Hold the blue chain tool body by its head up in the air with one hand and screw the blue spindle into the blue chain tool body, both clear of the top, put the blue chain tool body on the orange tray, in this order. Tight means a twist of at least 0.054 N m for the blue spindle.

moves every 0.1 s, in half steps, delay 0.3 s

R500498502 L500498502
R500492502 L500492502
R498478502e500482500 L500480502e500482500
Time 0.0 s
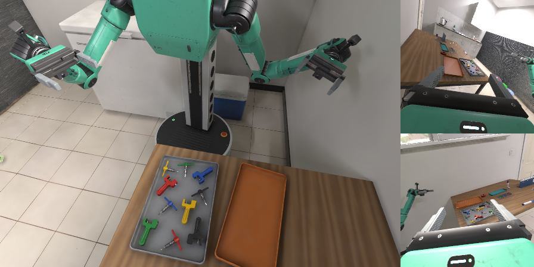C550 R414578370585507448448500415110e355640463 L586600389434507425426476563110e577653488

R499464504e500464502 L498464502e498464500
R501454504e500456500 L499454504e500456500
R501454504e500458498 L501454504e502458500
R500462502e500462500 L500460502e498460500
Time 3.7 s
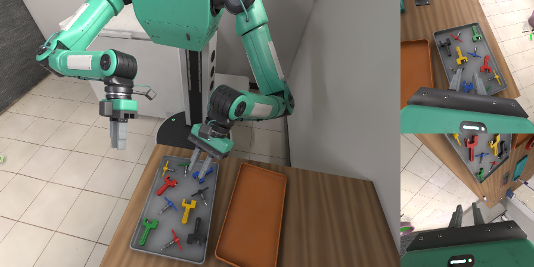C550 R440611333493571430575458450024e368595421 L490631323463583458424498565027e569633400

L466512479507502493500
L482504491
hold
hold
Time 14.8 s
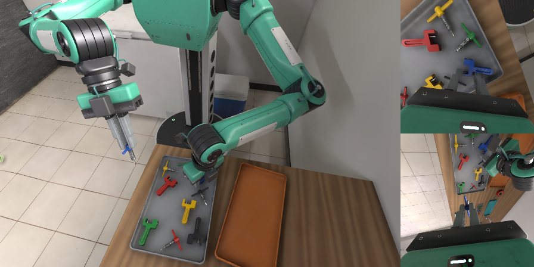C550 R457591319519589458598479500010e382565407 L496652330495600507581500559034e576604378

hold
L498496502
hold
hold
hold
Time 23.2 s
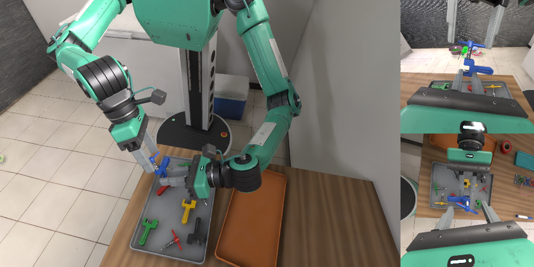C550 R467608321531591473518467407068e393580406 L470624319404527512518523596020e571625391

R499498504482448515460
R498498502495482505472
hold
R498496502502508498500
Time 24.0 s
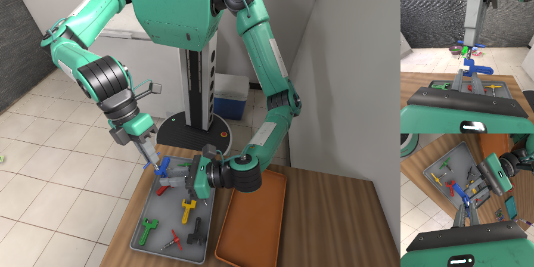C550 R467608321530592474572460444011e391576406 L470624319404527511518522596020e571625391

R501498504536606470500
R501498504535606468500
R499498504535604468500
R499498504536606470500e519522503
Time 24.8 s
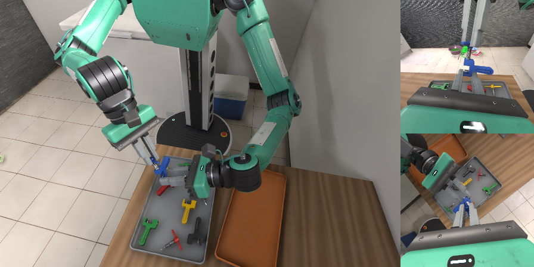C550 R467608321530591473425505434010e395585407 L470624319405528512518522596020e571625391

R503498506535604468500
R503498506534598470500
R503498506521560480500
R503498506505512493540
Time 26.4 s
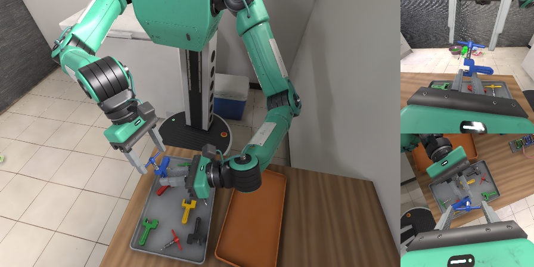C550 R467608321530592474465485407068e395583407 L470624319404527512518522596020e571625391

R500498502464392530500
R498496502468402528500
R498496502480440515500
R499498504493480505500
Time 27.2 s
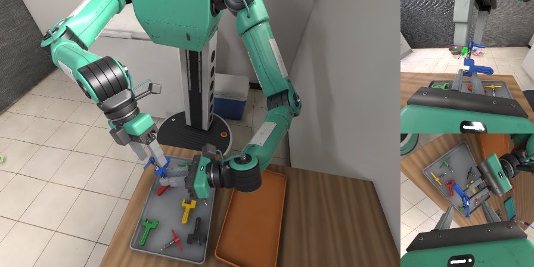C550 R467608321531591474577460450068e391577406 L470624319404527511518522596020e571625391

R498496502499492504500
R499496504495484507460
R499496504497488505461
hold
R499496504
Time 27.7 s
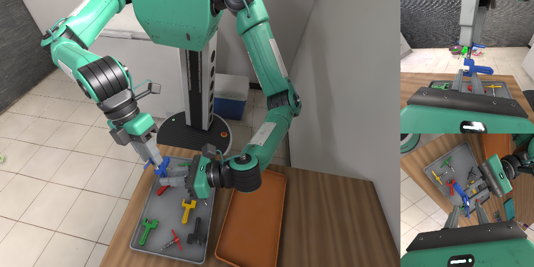C550 R467608321530592474580461454028e392576406 L470624319404527512518522596020e571625391

R499496504502508498500
R499496504514546488500
R499498504526586475500e510518500
R498498502532604472500
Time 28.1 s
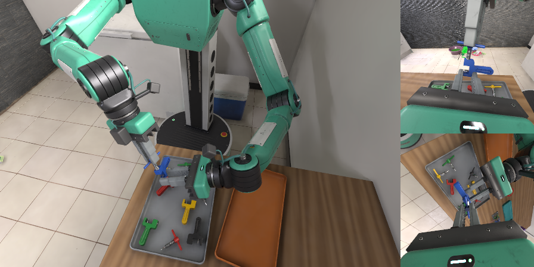C550 R467608321529592474581462456011e391575406 L470624319404527512518522596020e571625391

R498498502534606470500
R499498504534606470500e516520499
R499496504536608470500
R499498504536606470500
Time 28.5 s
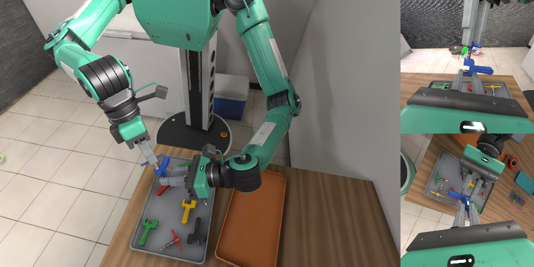C550 R467608321529592474540463416011e393578406 L469624319404527512518522596020e571625391

R499498504534606470500
R499498506534606470500e518522501
R501498506536606470500
R501498506536606470500
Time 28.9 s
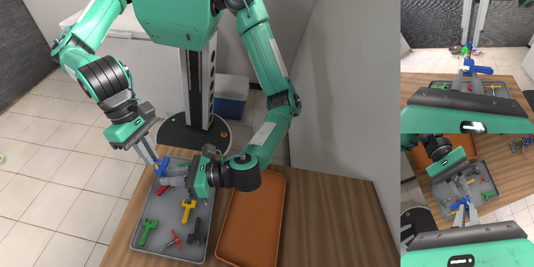C550 R467608321530592474447493415011e395582406 L469624319405527512518522596020e571625391

R501498506536606470500
R501498506534606470500e525522502
R501498506532600472500
R501498506521560482500
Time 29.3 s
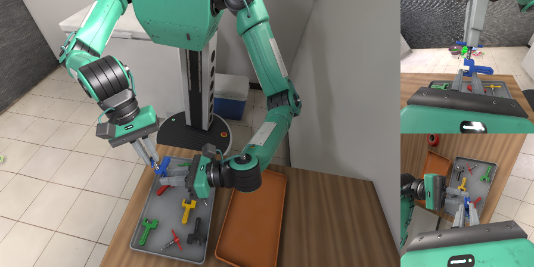C550 R467608321529592473405526483011e398587407 L470624319405527512519523596020e571625391

R501498506505512495540
R501498506487456510540
R499496504474412525540 L498496502
R498496502466396530523e489478494
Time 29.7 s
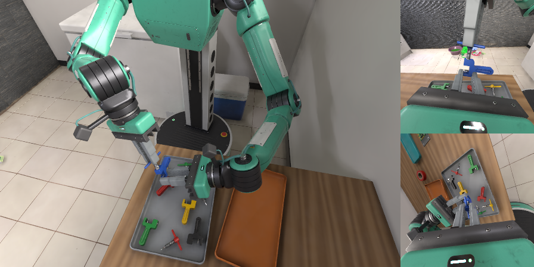C550 R467608321529592473418538542011e401591408 L470624319404527512519523596020e571625391

R500496502466392528500
R499498504466392530500
R496496503466394530500
R499498504466394528500
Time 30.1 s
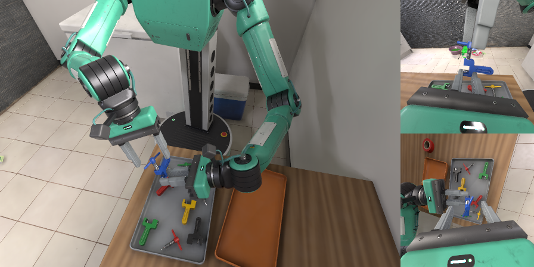C550 R467608321529592474406523476068e398588407 L470624319404527511518522596020e571625391

R500496502466392528500e496486499
R498498502466392530500
R499498504466394530500
R496498503466394530500
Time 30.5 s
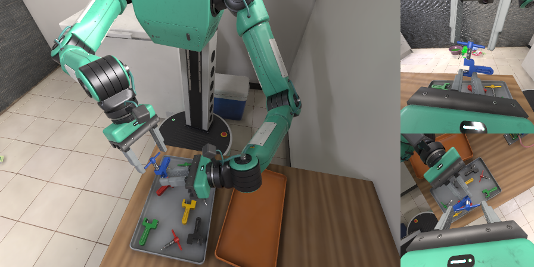C550 R467608321530592474454490412068e395582406 L470624319404527511518523596020e571625391

R499498504466394530460
R499496504466392528460
R498496502470400527460e504490497
R498496502481440517460
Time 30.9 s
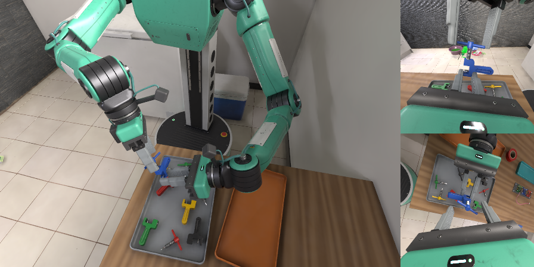C550 R467608321529592474537464414068e393578406 L470624319404527511518522596020e571625391

R501498504493480505500
hold
R498498502504508497500
R498498502514546488500
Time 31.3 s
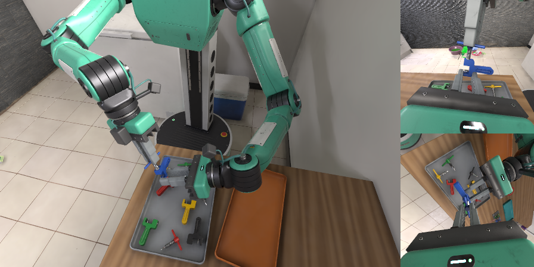C550 R467608321529592474582462457011e392576406 L470624319404527512518523596020e571625391

R499498504526586475500
R499498504532604470500
R499498504534606470500
R501498504536608470500e520522499
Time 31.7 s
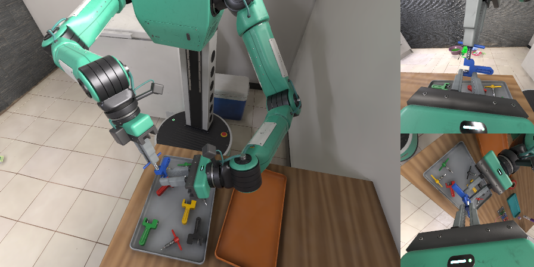C550 R467608321529592474573461443010e392576406 L470624319404527512518522596020e571625391

R501498504536606470500
R501498504534606470500
R499498504534606470500
R499498504536606470500e518518501
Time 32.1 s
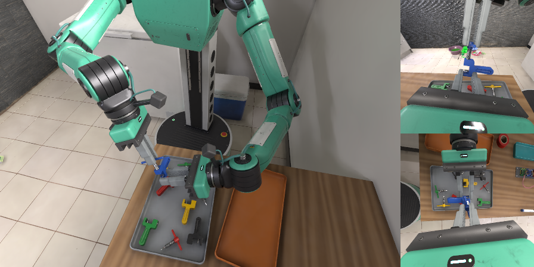C550 R467608321530592474487477404010e393580406 L470624319405527512518522596020e571625391

R499498504536606470500
R501498506536606470500
R501498506536606470500e525522502
R501498506534606470500
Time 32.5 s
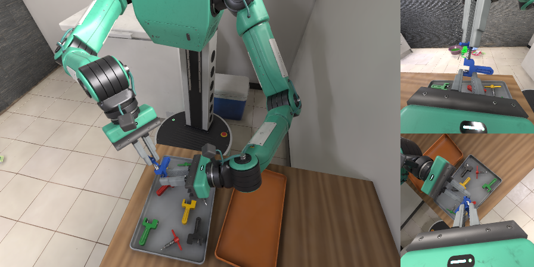C550 R467608321529592474424506436010e396584407 L470624319405528512518522596020e571625391

R501498506532598470500
R501498504519560483500
R501498504507520493500
hold
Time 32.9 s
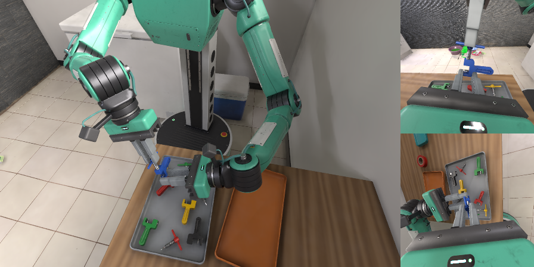C550 R467608321529592473410536526010e400589407 L470624319405527512519523596020e571625391

R501498506
R501498506498490502540
R501498506486452512540
R501498504473412523540e491484497
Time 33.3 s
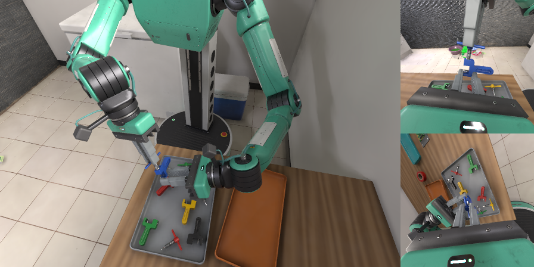C550 R467608321529592473419539544010e401591408 L470624319405527512518523596020e571625391

R498496502466396528536
R499496504466392530500
R499498504466392530500
R498496502466394528500e493482495
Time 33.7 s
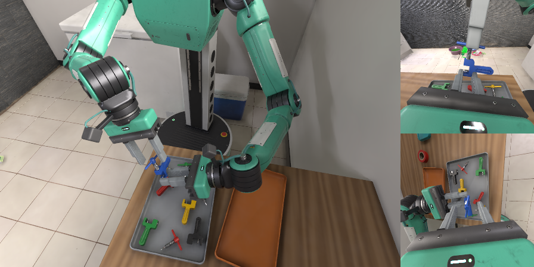C550 R467608321530592474405530498061e399589407 L470624319404527511518522596020e571625391

R498496502466394528500
R498496502466392528500
R499498504466392530500
R498498502466394530500
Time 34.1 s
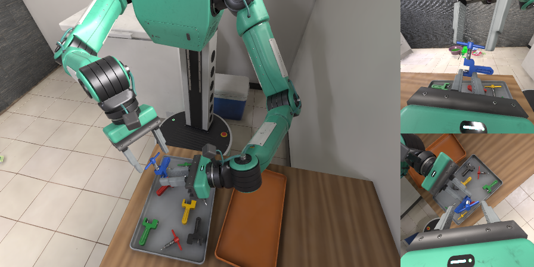C550 R467608321529592474429503430068e396584407 L470624319404527511518522596020e571625391

R498496502466394530500
R499496504466392528460e498490498
R499498504466392528460
R498498502468400528460
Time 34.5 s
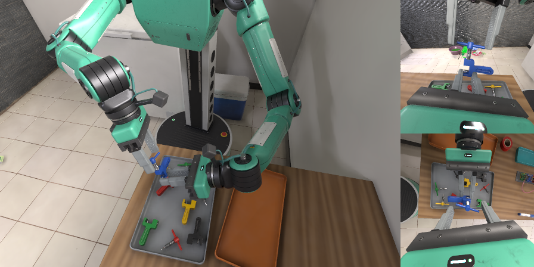C550 R467608321529592474516469406068e393579406 L470624319404527512518523596020e571625391

R498496502481440517460
R499498504493480505474
R499498504
R499498504504508497500
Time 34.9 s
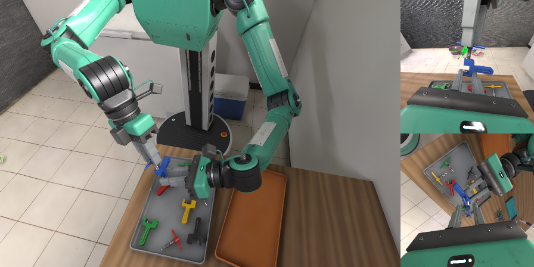C550 R467608321529592474580462454016e392576406 L470624319404527512518522596020e571625391

R498498502516546487500
R499498504528588475500
R499498504532604470500e512522500
R499498504534606470500
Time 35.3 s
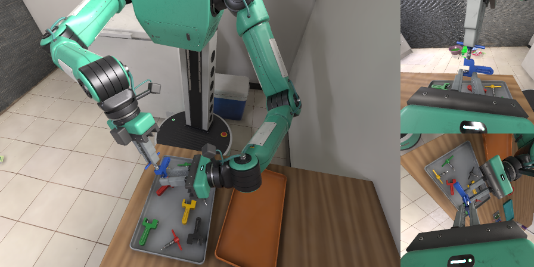C550 R467608321529592474578461450010e391576406 L470624319405528512518523596020e571625391

R501498504534606470500
R501498504534606470500
R501498504536606470500e518520501
R499498504536606470500
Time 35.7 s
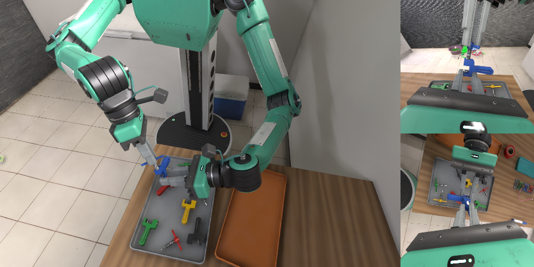C550 R467608321530592474508470405010e393579406 L469624319405528512518522596020e571625391

R499500504536606470500
R499500504536606470500
R501498506536606470500e523522502
R501498506536606470500
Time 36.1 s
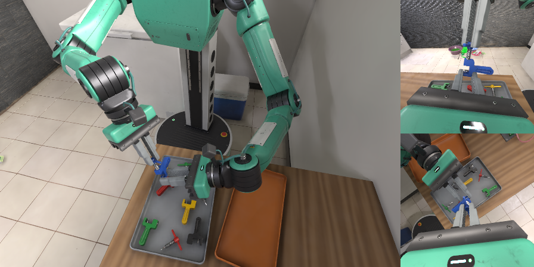C550 R467608321530592473439497421010e395583407 L470624319405527512518522596020e571625391

R501498506536606470500
R501498504532600470500
R501498506519560483500e519516503
R501498506505512495540
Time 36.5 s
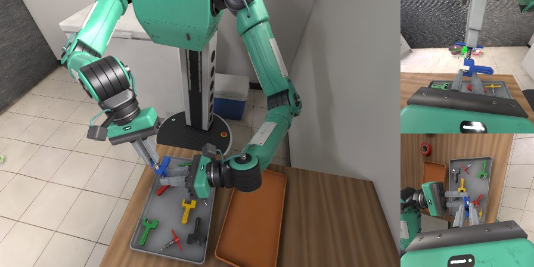C550 R467608321529592474405531505010e398588407 L470624319405528512518523596020e571625391

R501498506487456510540
R501498504473412523540
R498498502466396528532
R498496502466392530500
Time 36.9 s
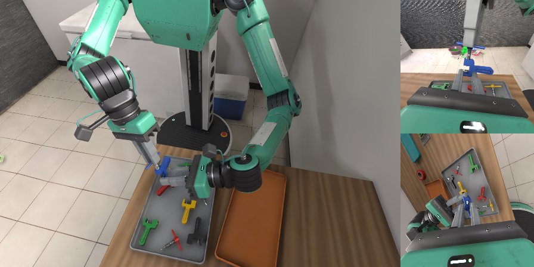C550 R468608321529592474415538537026e401591408 L470624319404527512518523596020e571625391

R498496502466392530500e491478495
R498496502466394528500
R499498504466394528500
R499496504466392530500
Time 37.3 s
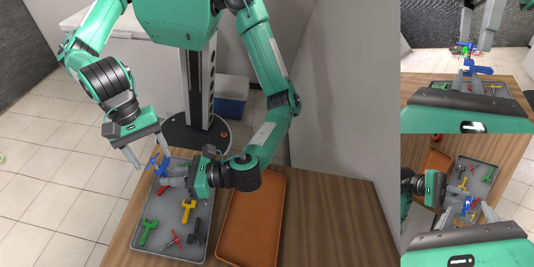C550 R468608321529592474412515456068e397586407 L470624319404527511518522596020e571625391

R499498504466392530500e497484496
R498496502466394528500
R498498502466394528500
R496498503466394530500
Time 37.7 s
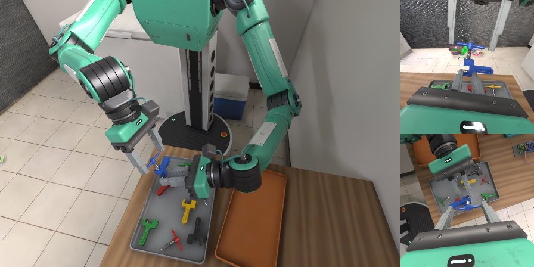C550 R468608321529592474474482405068e394581406 L470624319404527512518522596020e571625391

R499496504466394530500
R499496504468400528500
R498498502481438517500
R498498502495480505500
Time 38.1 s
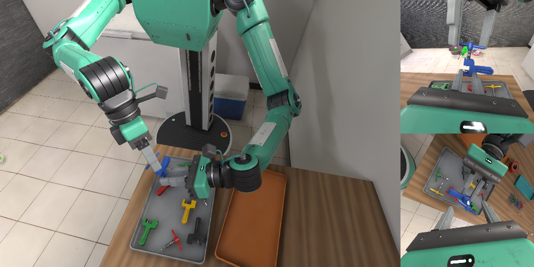C550 R467608321529592474555462426068e392577406 L470624319404527512518522596020e571625391

hold
R499498504500500500500
R499498504498498500462
R500496502495486505500
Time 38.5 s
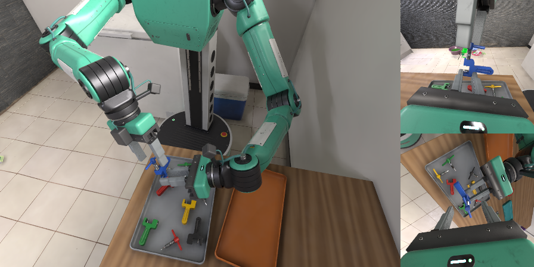C550 R467608321529592474582462457068e391575406 L470624319404527511518523596020e571625391

R500496502493474509460e512500498
R501496504495482507460
R501498504498494502473
hold
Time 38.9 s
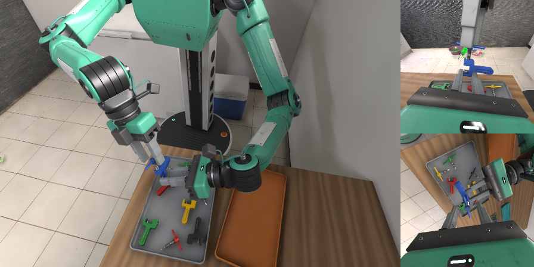C550 R467608321529592474584463462045e391574406 L470624319404527511518522596020e571625391

R499498504502508498500
R501498504512546488500
R501498504526586475500
R500498502532604470500
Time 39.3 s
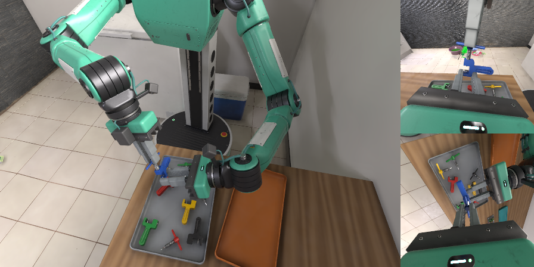C550 R468608321528593475588465469011e392575405 L470624319404527512518522596020e571625391

R498498502532606470500e514520500
R499498504532608470500
R499500504534608470500
R501498504534606470500
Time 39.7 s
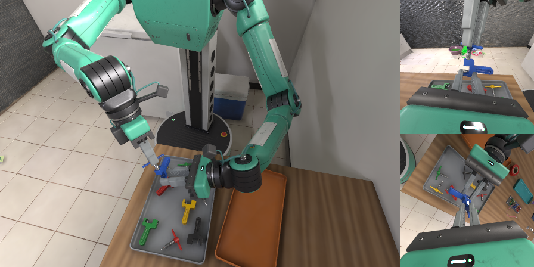C550 R468608321528592474543464417011e393576406 L470624319404527512518522596020e571625391

R501498504534606470500e518520501
R501500504534608470500
R501500504534608470500
R501500506534606470500
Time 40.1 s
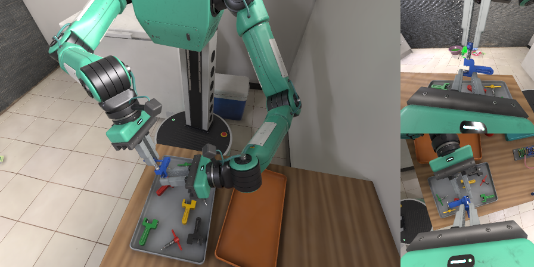C550 R468608321528592474460487409011e395580406 L470624319404527512518522596020e571625391

R501498506534606470500e523524502
R501498506534606470500
R501500504530598473500
R501498504519560483500
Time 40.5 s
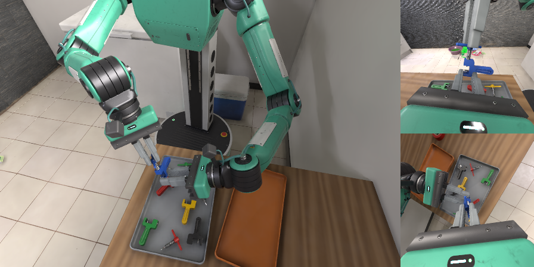C550 R468608321528592474407520470011e397585407 L470624319405527512518523596020e571625391

R501498506505514495540
R501498506488456512540
R499498504474412525540
R498496502468396528525e491480495
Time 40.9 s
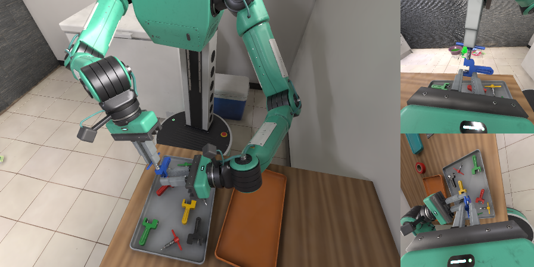C550 R467608321528592474411535529011e400589407 L470624319404527512518523596020e571625391

R498496502468392528500
R498498502468392530500
R496498503466392530500
R498496502466392528500
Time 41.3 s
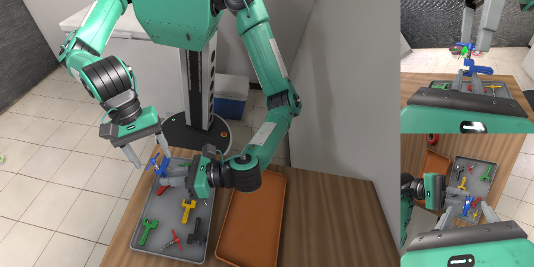C550 R468608321528592474409518463068e398586407 L470624319404527511518523596020e571625391

R499496504468392528500e497486496
R499496504468392530500
R498498502468394530500
R498498502468394528500
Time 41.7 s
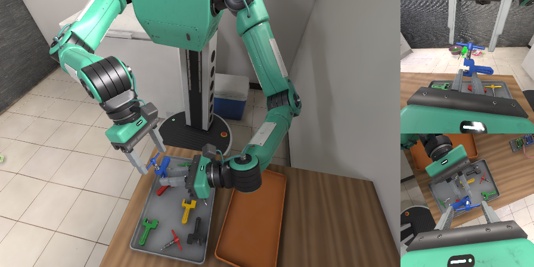C550 R468609321528592474457488411068e395581406 L470624319404527511518522596020e571625391

R498498502468392528460
R499498504466392530460
R499496504468400528460e501488496
R499496504483438517460
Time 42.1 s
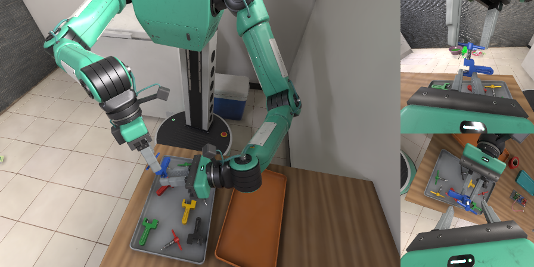C550 R468609321528592475540465415068e393577406 L470624319404527512518522596020e571625391

R498498502495480505500
hold
R499498504502508498500
R501498504514548488500
